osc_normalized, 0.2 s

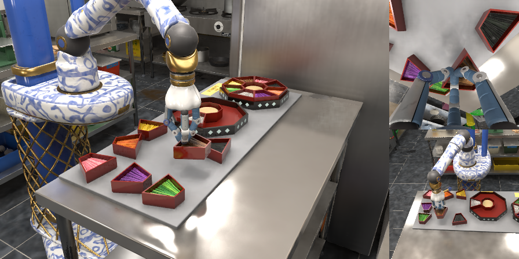R 606 -163 115, 1 0 -100, 99 13 1, 0, tips 0 -9 145, 5 4 144, -4 3 145. Base. Camera 1044 -851 549, -45 77 -45, 86 51 0

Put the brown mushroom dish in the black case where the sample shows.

[-0.098, 0.211, 0.039, -0.001, -0.002, -0.120, 0.46, 0.000, 0.000, 0.000, 0.000, 0.000, 0.000, 0.000, 0.000, 0.000, 0.000, 0.000, 0.000]
